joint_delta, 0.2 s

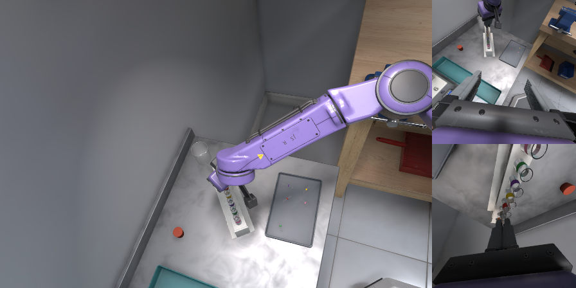R joints 104 25 56 69 67 71 -126, 694 -220 123, 40 -20 -90, 44 90 -1, 5. L joints 159 43 25 133 -14 -18 136, 435 71 261, 30 -68 -67, -92 -38 -2, 94. Torso joints 768. Camera 440 69 884, 34 -42 -84, -92 -34 -20

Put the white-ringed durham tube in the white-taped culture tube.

R500500500501500499501515
